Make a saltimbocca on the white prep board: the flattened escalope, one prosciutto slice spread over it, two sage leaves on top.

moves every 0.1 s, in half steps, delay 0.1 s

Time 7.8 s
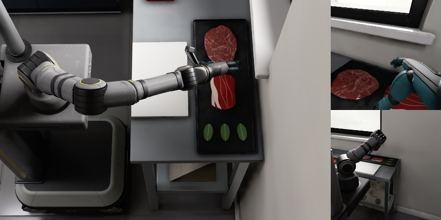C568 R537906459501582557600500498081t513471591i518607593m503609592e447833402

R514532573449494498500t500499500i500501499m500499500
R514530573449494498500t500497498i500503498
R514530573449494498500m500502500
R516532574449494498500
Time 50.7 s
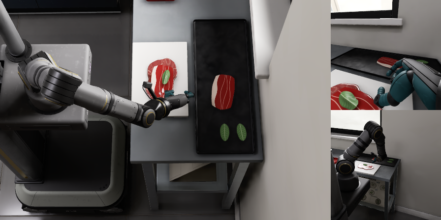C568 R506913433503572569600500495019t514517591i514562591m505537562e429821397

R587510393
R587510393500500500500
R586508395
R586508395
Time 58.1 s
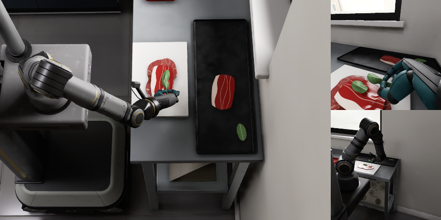C568 R493911435502573569600500498000t515530591i516542592m506538553e422815401

R472546519t500509495i501492494
R488546508t500506497i501494496
R495534502t500505498i501495497
Rm500500501
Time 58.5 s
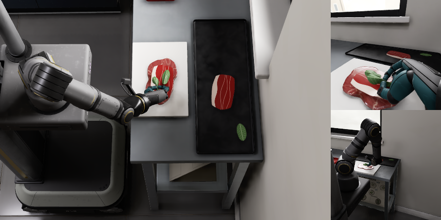C568 R487917440501572569600500499000t515530591i517542592m506538552e423817398

R500506500
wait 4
R503498499
hold
hold
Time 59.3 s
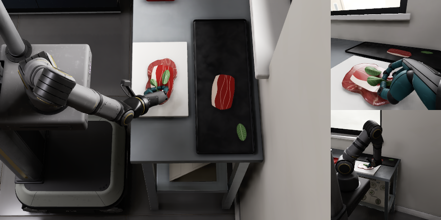C568 R487919440501572569600500499000t515530591i519542592m506538553e424819396

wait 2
Rt500502498i498499498m500499502
Rt499495501i497508500m500500505
Rt499491500i497515500m500498507
Rt499490500i497516500m500499507
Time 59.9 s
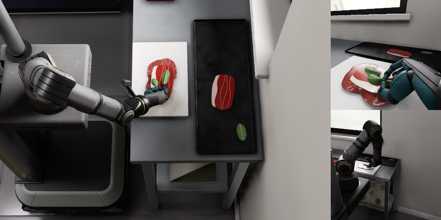C568 R487919440501572569600500499000t515529591i517544591m506537555e424819396

Ri498510500
hold
Rt500499500
R501496498
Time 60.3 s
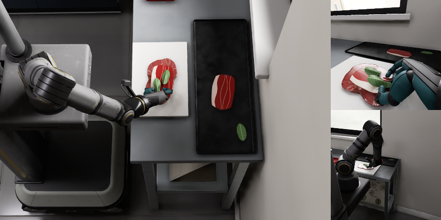C568 R487919440501572569600500499015t514520590i514558592m506536562e424819396

R502484496
R502466490t500497500i500503500
R505446474t499492501i499508500
R509432454t499489503i499513503
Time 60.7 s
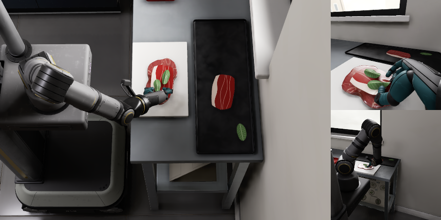C568 R487916439501572569600500499017t514519591i514560592m506536562e423817398

R516428426498496499500t499485508i499517509
R521430405497494501500t499485512i499518513
R524436393496492500500t500482510i500514509
R524442393t501486505i501507503
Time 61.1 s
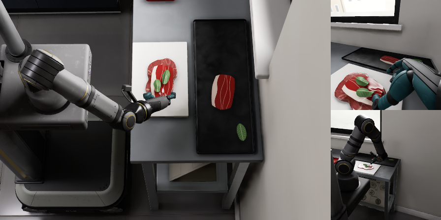C568 R489905428500573568600500501045t513501601i512583604m506536562e418811405

R519454410497494501500t500492500i501504499
R514466432497496501500t499496499
R508480460t499498499i500503499
Rt500499500
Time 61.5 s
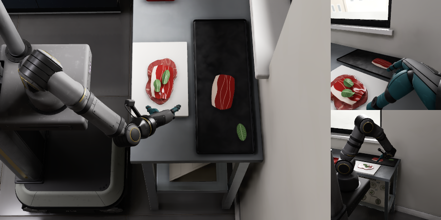C568 R492898414497574567600500504059t513490603i513588604m506536562e417811404

hold
hold
hold
hold
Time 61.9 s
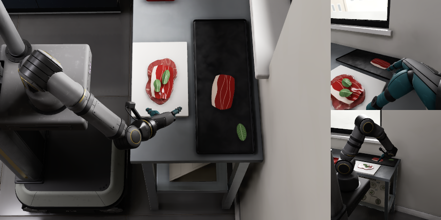C568 R492897412497574567600500504060t513490603i513589604m506536562e417811404

hold
hold
hold
hold
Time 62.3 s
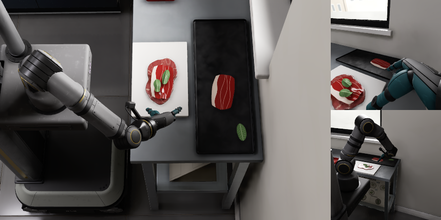C568 R492897412497574567600500504060t513490603i513589604m506536562e417811404

hold
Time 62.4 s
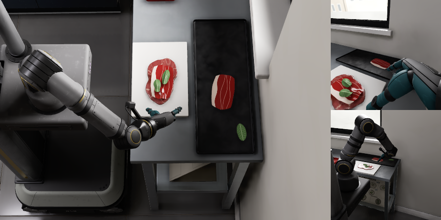C568 R492897412497574567600500504060t513490603i513589604m506536562e417811404

hold
hold
hold
hold
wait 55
done
